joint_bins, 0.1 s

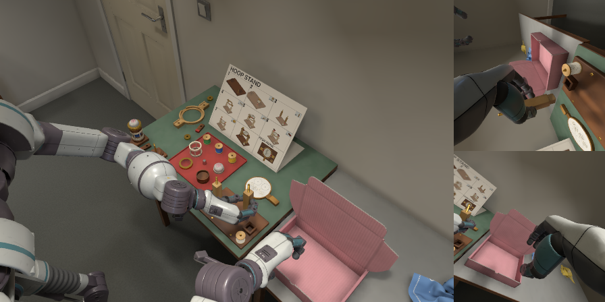R joints 69 78 -49 126 52 -48 34, 666 -324 324, 34 3 -94, 88 34 33, 56, tips 21 20 153, 30 96 155, 6 96 154. L joints 56 26 -63 117 -12 -67 -12, 700 -35 161, 82 36 -45, -42 91 -2, 20, tips 22 -36 153, 33 -76 155, 8 -76 154. Torso joints 508. Base. Camera 430 -628 1164, 22 62 -75, 93 -36 -3

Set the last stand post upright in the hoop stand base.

128 128 128 128 128 128 128 119 128 128 128 128 128 128 128 128 128 126 126 125 123 122 133 130 11 128 128 128 128 128 128 128 128 128 128 128 128 128
